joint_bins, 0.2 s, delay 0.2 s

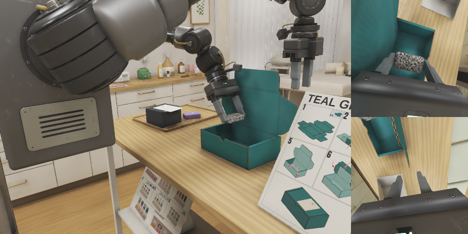R joints 118 4 -137 55 -69 48 -132, 665 -199 1130, 0 0 -100, 100 0 0, 39. L joints 98 14 -107 81 -45 19 -102, 595 -10 1012, 1 -53 -85, -100 -4 1, 74. Torso joints 779. Base. Camera -36 -651 1271, 52 81 -28, 83 -55 -5

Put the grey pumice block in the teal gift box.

128 128 127 127 128 129 127 91 128 127 128 126 128 129 128 152 128 128 128 128
